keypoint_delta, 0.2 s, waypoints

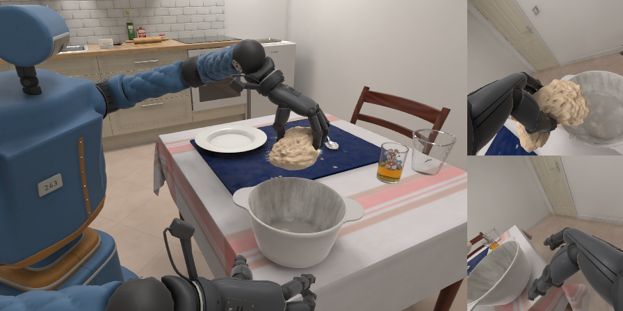R 52 381 350, 31 46 84, 91 11 -39, 96, tips 17 -9 123, 29 103 125, 6 103 125, -18 103 121. L 139 281 615, 11 99 -6, -91 12 39, 46, tips 17 -14 124, 26 -77 125, 6 -75 125, -16 -83 121. Camera 481, -1 44 90, 100 2 0

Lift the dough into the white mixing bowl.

R500500500500500500500499499t500500500i500500500r500500500 L491507454519498495489499499t500495500i500502500m500504499r500501500
